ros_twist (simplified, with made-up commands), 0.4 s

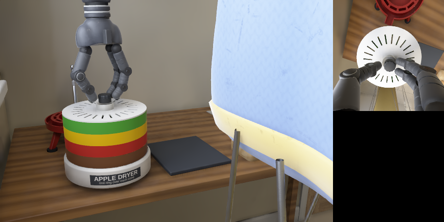R 623 169 219, 1 -1 -100, 18 -98 1, 35, tips 0 -29 177, 15 28 178, -15 28 178. Base. Camera -141 389 400, 85 -44 -28, -46 -89 0

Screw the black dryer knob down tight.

twist: {linear: {x: -0.002, y: -0.001, z: 0.001}, angular: {x: 0.00, y: 0.00, z: 1.95}}
gripper: {position: 0.035}
thumb: {thumb_x: 0.000, thumb_y: 0.000, thumb_z: 0.000}
index: {index_x: 0.000, index_y: 0.000, index_z: 0.000}
middle: {middle_x: 0.000, middle_y: 0.000, middle_z: 0.000}
cmd_vel: {linear: {x: 0.000, y: 0.000}, angular: {z: 0.000}}
